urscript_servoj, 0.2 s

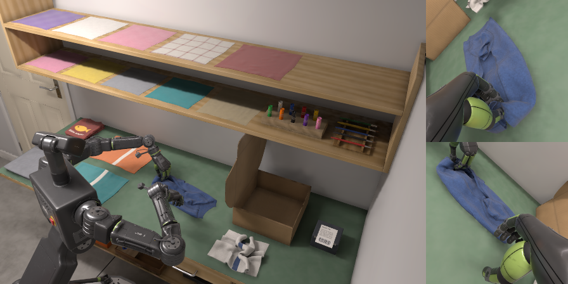R joints 75 64 -74 135 59 -74 52, 405 -184 128, -1 -1 -100, 94 34 -2, 59, tips 15 10 124, 21 84 125, 4 84 125, -13 85 121, -27 87 109. L joints 70 30 -71 69 94 -70 -47, 560 119 36, -3 10 -99, -19 98 10, 2, tips 15 -41 123, 20 -59 126, 4 -57 125, -13 -51 122, -28 -54 109. Torso joints 391. Base. Camera -274 -1224 1384, 55 60 -58, 74 -67 0
servoj([1.3105, 1.1205, -1.2901, 2.3531, 1.0267, -1.2848, 0.9144]) # right
rq_move(98) # right
set_thumb([0.015, 0.010, 0.124]) # right
set_index([0.021, 0.084, 0.125]) # right
set_middle([0.004, 0.084, 0.125]) # right
set_ring([-0.013, 0.085, 0.121]) # right
set_little([-0.027, 0.087, 0.109]) # right
servoj([1.2279, 0.5234, -1.2431, 1.2030, 1.6326, -1.2135, -0.8147]) # left
rq_move(250) # left
set_thumb([0.015, -0.041, 0.123]) # left
set_index([0.020, -0.059, 0.126]) # left
set_middle([0.004, -0.057, 0.125]) # left
set_ring([-0.013, -0.051, 0.122]) # left
set_little([-0.028, -0.054, 0.109]) # left
set_torso([0.391])
set_base([0.000, 0.000, 0.0000])

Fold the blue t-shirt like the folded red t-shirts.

set_ring([-0.013, 0.084, 0.121]) # right
servoj([1.2094, 0.5228, -1.2335, 1.2015, 1.6376, -1.1922, -0.8289]) # left
rq_move(255) # left
set_thumb([0.016, -0.055, 0.117]) # left
set_index([0.020, -0.048, 0.122]) # left
set_middle([0.004, -0.052, 0.123]) # left
set_base([0.000, 0.000, -0.0003])
